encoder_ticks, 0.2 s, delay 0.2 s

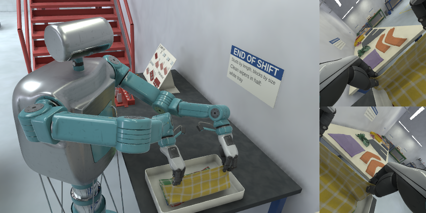R joints 103 6 -116 101 71 -101 150, 460 -87 140, 5 -8 -100, 57 -81 9, 0, tips 16 39 125, 22 50 126, 3 47 125. L joints 63 5 -33 57 52 -69 -30, 634 35 138, 5 -7 -100, -57 82 -9, 0, tips 14 -41 124, 23 -48 125, 4 -47 126. Torso joints 338. Base. Camera 561 -760 834, -22 84 -49, 97 26 2
3220,2119,733,3196,2855,897,3757,0,16,39,125,22,50,126,3,47,125,2759,2100,1669,2700,2634,1267,1702,0,14,-41,124,23,-48,125,4,-47,126,338,0,0,2048

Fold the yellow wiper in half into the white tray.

3196,2052,738,3174,2862,860,3802,0,17,58,118,20,37,121,4,42,123,2686,2166,1693,2823,2655,1257,1709,0,16,-58,117,20,-36,120,5,-41,122,338,0,0,2048
